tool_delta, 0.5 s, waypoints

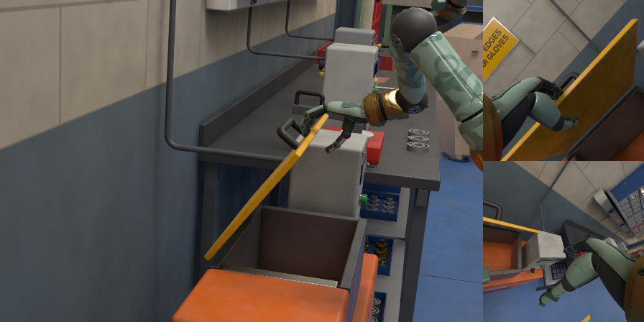R 373 174 1558, 0 100 0, -52 0 85, 81, tips 13 -10 103, 18 89 104, 3 90 105. L 176 328 1458, -46 87 17, 82 49 -30, 42, tips 13 -15 104, 17 -70 105, 2 -69 103. Camera 1459, 2 25 97, 100 -7 0

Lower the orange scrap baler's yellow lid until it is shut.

R500500500500500500500 L510608536501481500492t500500500i501510500m500506501
